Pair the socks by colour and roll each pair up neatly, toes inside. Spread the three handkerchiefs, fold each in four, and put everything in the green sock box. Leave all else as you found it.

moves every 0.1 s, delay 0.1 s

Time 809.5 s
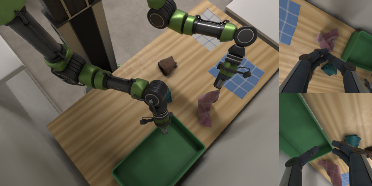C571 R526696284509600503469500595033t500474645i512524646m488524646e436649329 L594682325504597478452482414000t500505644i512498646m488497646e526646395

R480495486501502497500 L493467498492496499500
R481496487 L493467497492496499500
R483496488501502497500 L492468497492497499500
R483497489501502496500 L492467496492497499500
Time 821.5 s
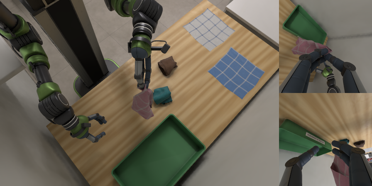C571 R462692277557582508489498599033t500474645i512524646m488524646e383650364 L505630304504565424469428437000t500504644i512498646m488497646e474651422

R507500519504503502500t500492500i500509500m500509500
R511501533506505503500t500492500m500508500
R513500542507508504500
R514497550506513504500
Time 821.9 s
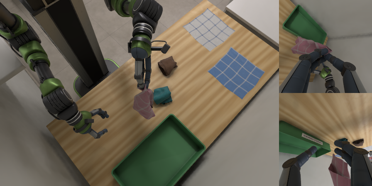C571 R465692286555583510494492599048t500467645i512532646m488532647e380649365 L505630304504565424469428437000t500504644i512498646m488497646e474651422

R513493552504517503500
R510488547501520500500
R508483538497521497500
R506478528494520494500
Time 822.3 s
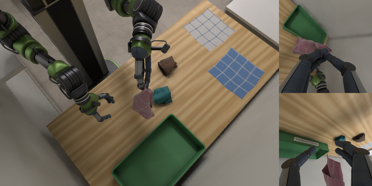C571 R469689301554584500516490598050t500466645i512533646m488533647e369647365 L505630304504565424469428438000t500504644i512498646m488497646e474651422

R505474521492518491500
R504470515491516488500
R503468512490514487500
R502467510490512486500
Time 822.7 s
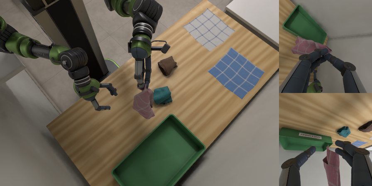C571 R471680307562576480534497594050t500466645i512533646m488533647e361645360 L505630304504565424469428437000t500504644i512498646m488497646e474651422

R502469508491510486500
R501473507493508487500
R501479505494506490500
R500487503496503493500
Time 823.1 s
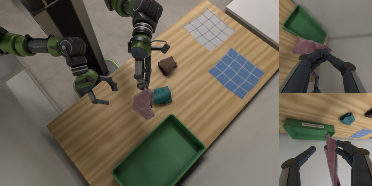C571 R472670309569564466544500590050t500466645i512533646m488533647e356644356 L505630304504565424469428437000t500504644i512498646m488497646e474651422

R500493502
hold
R500499501500500500500
hold
hold
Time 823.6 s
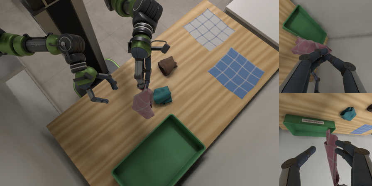C571 R472668309571561464545500589050t500466645i512533646m488533647e355644355 L505630304504565424469428437000t500504644i512498646m488497646e474651422

R502499501499502499500t500505500i500495500m500495500
R504499502498504498500
R508498503497507497500t500505500m500495500
R511498504497509496500t500501500i500500501m500499500
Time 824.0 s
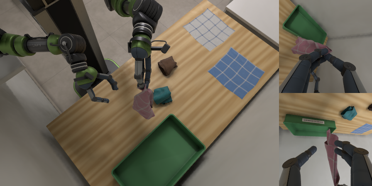C571 R473668309570560463547501589044t500469645i512530646m488530647e356644354 L505630304504565424469428437000t500504644i512498646m488497646e474651422

R514497504496511495500t500506499i500495499m500495499
R516497505495512494500t500502500i500497500m500498500
R516497505495513494500t500505499i500496499m500496499
R516497505495513494500t500499500i500499500m500500501
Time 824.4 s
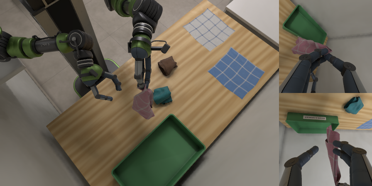C571 R477667309568555452557502582035t500474645i512527646m488526646e363647350 L505630304504565424469428437000t500504644i512498646m488497646e474651422

R516497504495513494500
R516497504495513494500t500498501
R516497505494513494500
R516497505495513494500
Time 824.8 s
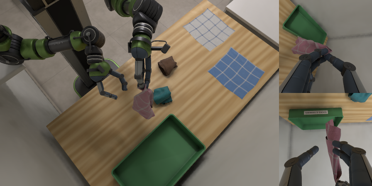C571 R483666310563546437570502571036t500473645i512526646m488526647e377650349 L505630304504565424469428437000t500504644i512498646m488497646e474651422

R515497505495512494500
R514497504496511495500
R511497503496509496500
R509498502497507497500
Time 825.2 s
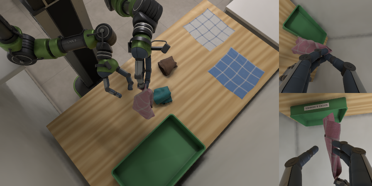C571 R488665311556537426580501560036t500473646i512526646m488526647e388651350 L506630304504565424469428437000t500504644i512498646m488497646e474651422

R505498502498504498500
R502499501
R499499501500501499500
hold
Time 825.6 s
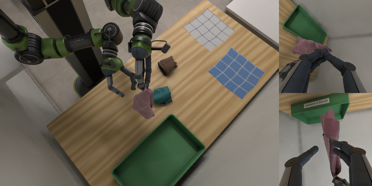C571 R490665312553535422583500556036t500473646i512526646m488526647e391651351 L506630304504565424469428437000t500504644i512498646m488497646e474651422

hold
hold
R501500499
R502501497
R504502494
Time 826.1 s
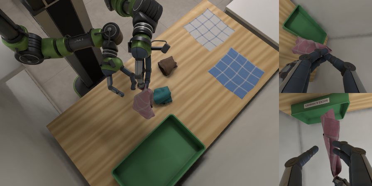C571 R490665311553534422583500556036t500473646i512526646m488526647e391651351 L506630304504565424469428437000t500504644i512498646m488497646e474651422

R505503492
R506503491
R507503490
R507503490
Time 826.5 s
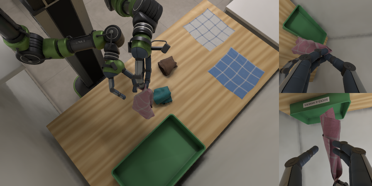C571 R492666309552534422583500556036t500473646i512526646m488526647e392651351 L506630304504565424469428437000t500504644i512498646m488497646e474651422

R507503490500499500500
R507503490
R506503491
R505502492
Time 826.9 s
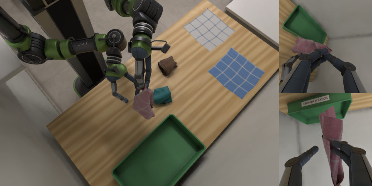C571 R495667305553535423583500556036t500473646i512526646m488526647e394651351 L506630304504565424469428437000t500504644i512498646m488497646e474651422

R503502495
R502501497
hold
hold
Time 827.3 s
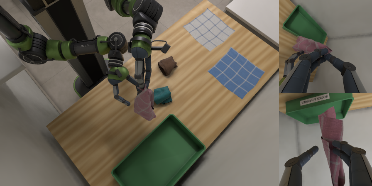C571 R497668303553535423582500557036t500473646i512526646m488526647e395651351 L506630304504565424469428437000t500504644i512498646m488497646e474651423

hold
hold
hold
Rt500501500m500498500
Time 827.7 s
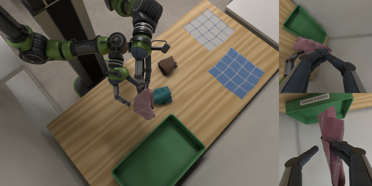C571 R497668303553535423582500557036t500473646i512526646m488526647e395651351 L506630304504565424469428437000t500504644i512498646m488497646e474651423

Rt500505500i500496501m500494500
Rt500505500
Rt500505500i500495500m500494499
Rt500505500i500494500m500494500
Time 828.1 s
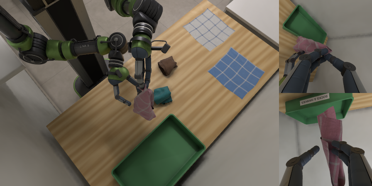C571 R497668303553535423582500557029t500476646i512523647m488522647e395651351 L506630304504565424469428437000t500504644i512498646m488497646e474651423

Rt500505500i500494500m500494500
Rt500505500i500495500m500495500
Rt500505500i500494500m500494500
Rt500505500i500494500m500494500
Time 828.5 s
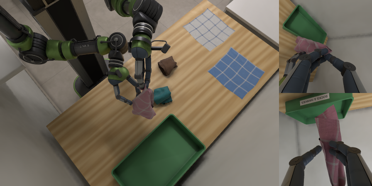C571 R497668303553535423582500557017t500482646i512517647m488515647e395651351 L506630304504565424469428437000t500504644i512498646m488497646e474651423

Rt500505500i500494500m500494500
Rt500505500i500494500m500494500
Rt500505500i500494500m500494500
Rt500505500i500494500m500494500
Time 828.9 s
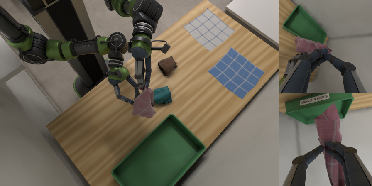C571 R497668303553535423582500557004t500488646i512510647m488508647e395651351 L506630304504565424469428437000t500504644i512498646m488497646e474651423

Rt500505500i500494500m500494500
Rt500505500i500494500
Rt500506499i500495499m500496499
Rt500506497i500495498m500493497
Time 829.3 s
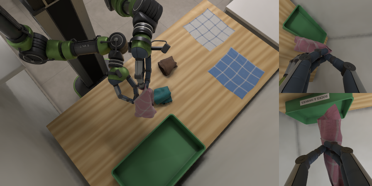C571 R497668303553535423582500557000t500493646i512504647m488504648e395651351 L506630304504565424469428437000t500504644i512498646m488497646e474651423

Rt500516492i500487494m500485493
Rt500523485i500481489m500479488
Rt500525484i500480488m500478487
Rt500523485
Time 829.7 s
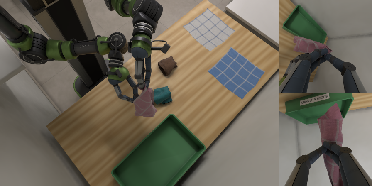C571 R497668303553535423582500557000t500496645i512501646m488502648e395651351 L506630304504565424469428437000t500504644i512498646m488497646e474651423

Rt500522487i500482490
hold
hold
hold
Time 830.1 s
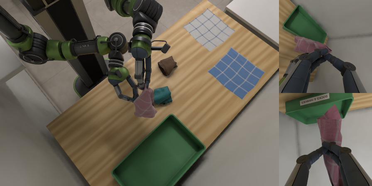C571 R497668303553535423582500557000t500498644i512500646m488502647e395651351 L506630304504565424469428437000t500504644i512498646m488497646e474651423

hold
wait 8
R497498503t500520487i500483490m500480488 L499500501499500501500
R494498506t500509494i500495496m500492494 L499500501499500502500
R491496511t500488500i500515500m500512499 L500501501498500504500
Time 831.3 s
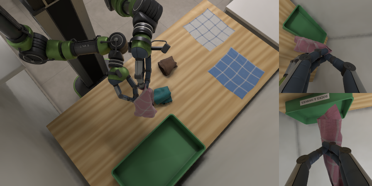C571 R496668303553535423582500557000t500498644i512500646m488502647e395651351 L506630304503564424470428438000t500504644i512498646m488497646e474651423

R488496514t500480502i500523501m500525500 L500501500497499506500
R487495516t500475503i500519501 L500502500497499507500
R487495515t500482502i500517501m500517500 L499503500497499508500
R487497513i500510500 L500502500497500508500
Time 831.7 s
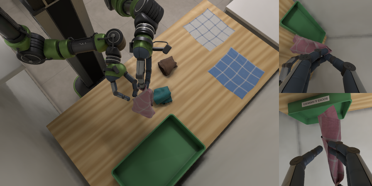C571 R493667308553535423582500557028t500477646i512520646m488523647e392651351 L506630304500562422475424440000t500504644i512498646m488497646e473651424

R488498510 L500502500498500509500
R489499507500498500500 L500502500499501510500
R490499506500497501500 L500503500500501512500
R489500505501496501500 L500502500501502512500
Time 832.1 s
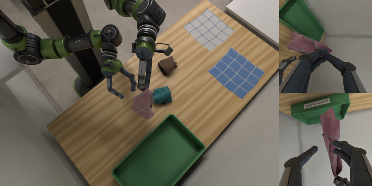C571 R489666311554535423582500558040t500471646i512528646m488528646e388651350 L506631304493560421484421441000t500504644i512498646m488497646e473651424

R489499505501497501500 L500502500501502513500
R490500505501497501500 L501502501502502513500
R490500505501497501500 L500503501502501513500
R491501505501496501500 L500502501501501512500
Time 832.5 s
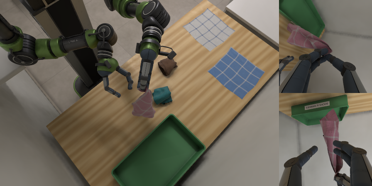C571 R486666312556536426579500561040t500471646i512528646m488528646e383651349 L506632303482560422494420440000t500504644i512498647m488497646e475651422

R490501505501496501500 L501502500501501512500
R490501505501496501500 L501502500501502513500
R490501504501497501500 L500502500501502513500
R491501503501497501500 L500503500501502513500
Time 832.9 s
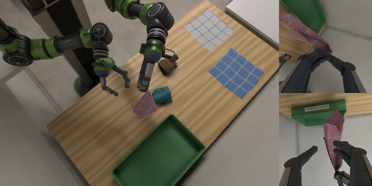C571 R483667314559538429577501564040t500471646i512528646m488528646e380650348 L506633303473558423504421439000t500504644i512498647m488497646e475651421

R491501503501497501500 L500502500502501512500
R491502503501496501500 L500503501502501512500
R491502503501496501500 L500502501502502512500
R491503502501496501500 L500502501501502513500
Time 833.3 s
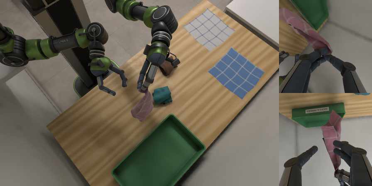C571 R480668315562540432574501567040t500471646i512528646m488528646e374649347 L506634303462554425516424437000t500504644i512498647m488498646e477651420

R491503501501497501500 L501502500501502513500
R491504501501497501500 L501502500501501513500
R491504500501497501500 L501503500501501513500
R492504500501496501500 L500503500501501513500
